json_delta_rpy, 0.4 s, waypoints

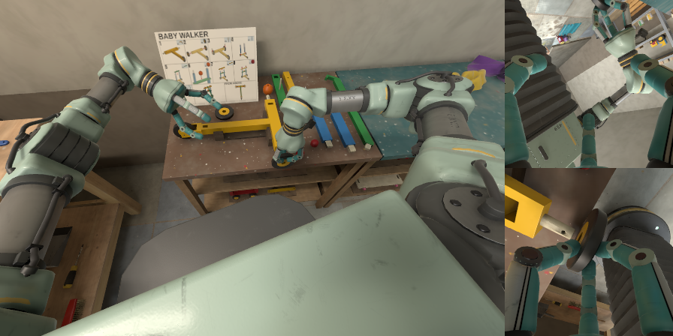R 401 -276 84, 1 0 -100, -97 25 -1, 17, tips 0 -20 146, 13 7 145, -13 8 145. L 507 -53 253, -61 -65 -45, 72 -70 3, 105, tips 0 60 147, 52 -30 147, -52 -30 147. Base. Camera 90 -27 648, 48 -19 -86, -37 -93 0

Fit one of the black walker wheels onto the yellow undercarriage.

{"right": {"position": {"x": 11.2, "y": -2.4, "z": -0.5}, "rotation": {"roll": 0.3, "pitch": 0.6, "yaw": -0.9}, "grip": 0.01, "thumb": {"thumb_x": 0.0, "thumb_y": 9.9, "thumb_z": -4.3}, "index": {"index_x": -0.2, "index_y": -6.7, "index_z": -1.4}, "middle": {"middle_x": 0.3, "middle_y": -6.6, "middle_z": -1.5}}, "left": {"position": {"x": -0.2, "y": -0.2, "z": 0.1}, "thumb": {"thumb_x": 0.0, "thumb_y": 0.2, "thumb_z": 0.0}, "index": {"index_x": -0.1, "index_y": -0.1, "index_z": 0.1}, "middle": {"middle_x": 0.1, "middle_y": -0.1, "middle_z": 0.1}}, "base": {"forward": 0.0, "left": -0.1, "turn_left": 0.0}}
